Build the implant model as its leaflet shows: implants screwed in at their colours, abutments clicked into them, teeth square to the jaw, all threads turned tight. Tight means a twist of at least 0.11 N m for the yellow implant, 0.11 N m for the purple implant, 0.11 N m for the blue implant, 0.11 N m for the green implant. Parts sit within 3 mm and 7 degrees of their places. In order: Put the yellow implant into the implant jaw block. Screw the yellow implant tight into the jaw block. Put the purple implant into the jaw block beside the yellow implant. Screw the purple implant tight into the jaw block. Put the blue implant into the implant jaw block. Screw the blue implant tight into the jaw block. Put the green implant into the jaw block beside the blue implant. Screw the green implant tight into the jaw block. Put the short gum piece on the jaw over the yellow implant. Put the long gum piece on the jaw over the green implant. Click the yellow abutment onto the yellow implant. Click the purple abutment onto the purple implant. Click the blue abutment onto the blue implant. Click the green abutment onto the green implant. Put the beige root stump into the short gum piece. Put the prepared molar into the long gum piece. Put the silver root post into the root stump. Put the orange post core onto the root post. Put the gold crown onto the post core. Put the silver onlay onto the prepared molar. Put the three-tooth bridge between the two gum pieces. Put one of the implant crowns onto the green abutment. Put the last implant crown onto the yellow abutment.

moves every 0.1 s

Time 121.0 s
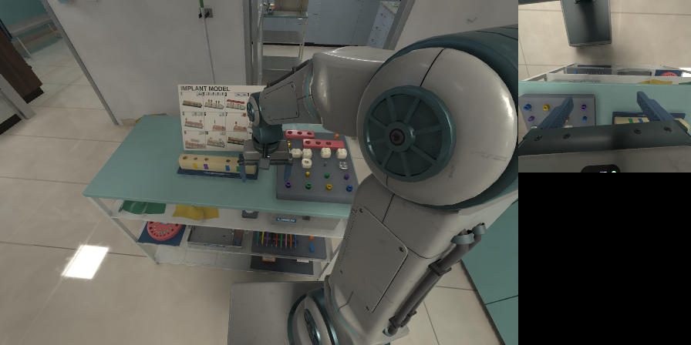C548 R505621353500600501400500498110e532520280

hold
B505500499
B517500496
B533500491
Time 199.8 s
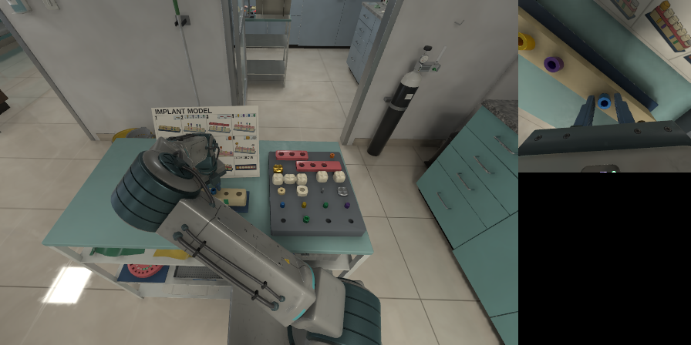C548 R457667375500600500569500573033e463565299

R500500500500447500500e512490508
R500500500500441501500
R500500500500440501500
R501499500500440501500
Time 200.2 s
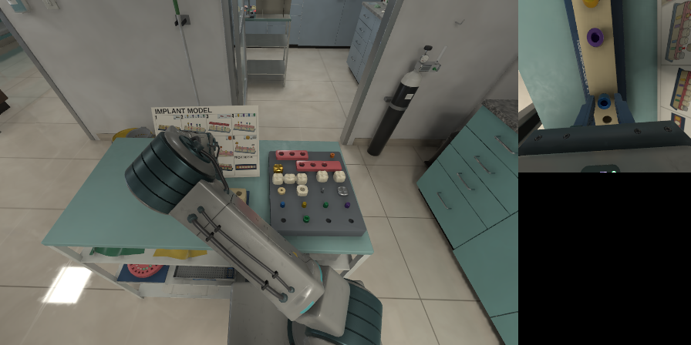C548 R457667375500600500495500600033e469559303

R501499500500440500500
R500500500500440500500e514491511
R500499500500440500500
R500500499499439500500
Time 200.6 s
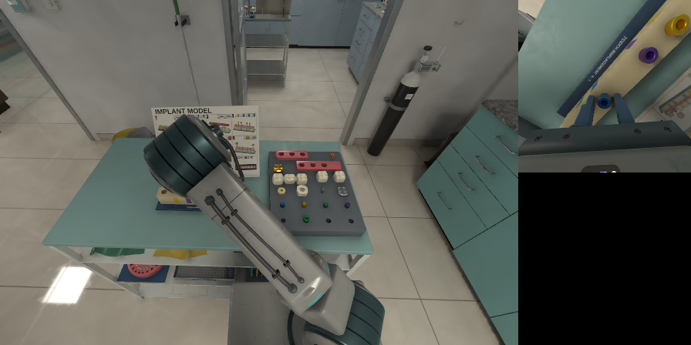C548 R457667376500600500430500572033e475555308

R500500500500439501500
R500500501500440501500
R501500500500440501500
R500499500500440500500
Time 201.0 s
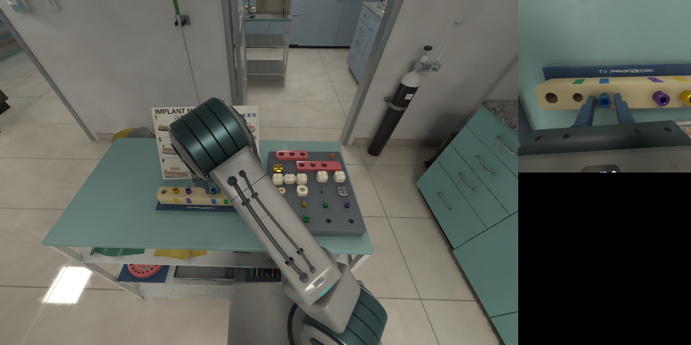C548 R457667376500600500401500486033e483552313

R501500499500440500500e515496511
R500499500500440500500
R500500500499440501500
R500500500499440501500
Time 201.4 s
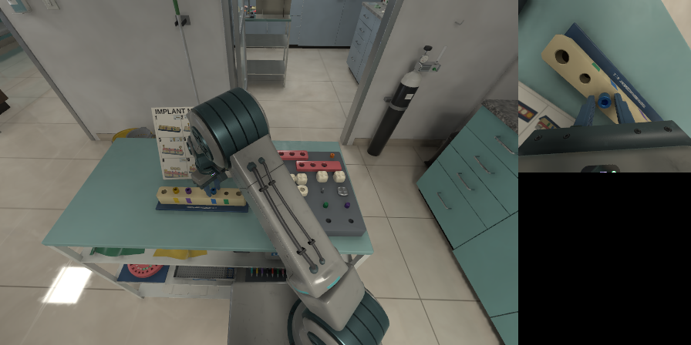C548 R457667376500600500444500417033e489551318

R501500500500440501500
R500500499500439501500e515499510
R500499500500440500500
R500500500500440500500
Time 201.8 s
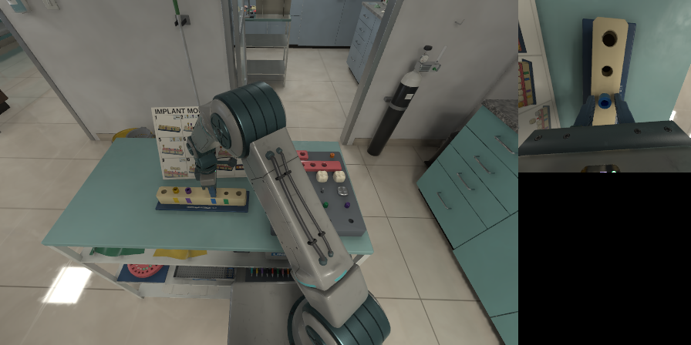C548 R457667376500600500523500403033e496550322

R500500500500440501500
R501500500500439501500
R501500500500440501500
R500500500500440501500
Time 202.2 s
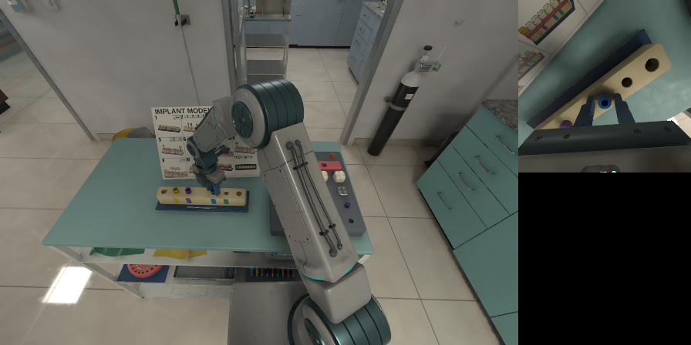C548 R457667376500600500588500452033e503551328

R500500500500440501500
R500499501500440501500e515504511
R500499500500442501500
R500500500500450500500
